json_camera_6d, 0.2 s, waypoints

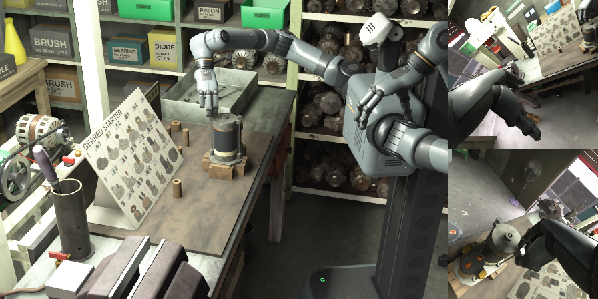R -42 -127 1886, 0 89 46, 11 46 -88, 19, tips 17 29 124, 25 64 125, 6 64 125, -13 40 66. L 374 -74 1336, 1 87 49, 100 -5 7, 96, tips 17 13 122, 29 -106 123, 6 -107 125, -18 -107 121. Base. Camera 1848, -1 -87 -49
{"right": {"position": [-0.042, -0.127, 1.886], "rotation": [0.994, -0.050, 0.097, 0.109, 0.457, -0.883], "gripper": 0.019, "thumb": [0.017, 0.029, 0.124], "index": [0.025, 0.064, 0.125], "middle": [0.006, 0.064, 0.125], "ring": [-0.013, 0.040, 0.066]}, "left": {"position": [0.374, -0.074, 1.336], "rotation": [-0.083, -0.486, 0.870, 0.996, -0.049, 0.068], "gripper": 0.096, "thumb": [0.017, 0.013, 0.122], "index": [0.029, -0.106, 0.123], "middle": [0.006, -0.107, 0.125], "ring": [-0.018, -0.107, 0.121]}, "base": [0.000, 0.000, 0.000]}

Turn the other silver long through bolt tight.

{"right": {"position": [-0.043, -0.126, 1.886], "rotation": [0.908, -0.210, 0.363, 0.418, 0.410, -0.811], "gripper": 0.019, "thumb": [0.017, 0.029, 0.124], "index": [0.025, 0.064, 0.125], "middle": [0.006, 0.065, 0.124], "ring": [-0.013, 0.040, 0.067]}, "left": {"position": [0.373, -0.074, 1.335], "rotation": [-0.083, -0.486, 0.870, 0.996, -0.050, 0.067], "gripper": 0.096, "thumb": [0.017, 0.013, 0.122], "index": [0.029, -0.106, 0.123], "middle": [0.006, -0.107, 0.125], "ring": [-0.018, -0.107, 0.121]}, "base": [0.000, 0.000, 0.000]}
